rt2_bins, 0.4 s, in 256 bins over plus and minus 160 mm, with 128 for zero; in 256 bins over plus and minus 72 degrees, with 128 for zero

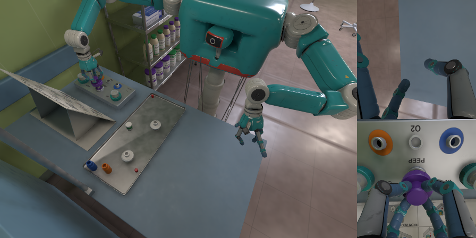R 418 -540 965, 0 1 -100, 76 65 1, 25, tips 0 -18 122, 19 0 122, 0 20 122, -19 0 122. L 418 272 993, 27 28 -92, 66 -75 -4, 36, tips 0 25 124, 96 0 108, 0 -24 123, -96 0 108. Base. Camera 847 161 1578, -54 -25 -81, -46 88 3

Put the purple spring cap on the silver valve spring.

0 129 128 120 128 128 128 235 128 128 128 128 128 128 128 128 128 128 128 128 128 128 128 128 128 128 182 128 128 128 128 128 128 128 128 128 128 128 128 128 128 128
